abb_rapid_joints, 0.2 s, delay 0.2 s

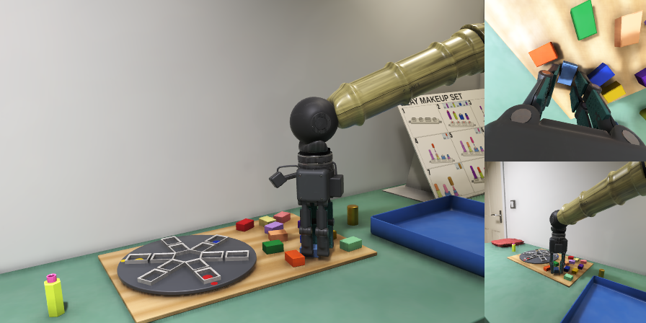R joints 110 36 61 104 103 71 30, 735 -126 36, -1 0 -100, 52 -86 0, 31. Torso joints 499. Camera 142 492 371, 78 -59 -20, -61 -79 -5
MoveAbsJ [110.4,36.4,60.5,104.0,102.9,70.6,29.9], vmax, fine, tool0;
g_MoveTo 31.4;
Set_torso [499.4];

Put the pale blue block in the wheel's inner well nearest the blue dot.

MoveAbsJ [111.0,36.5,60.8,104.0,103.5,71.1,29.7], vmax, fine, tool0;
g_MoveTo 16.5;
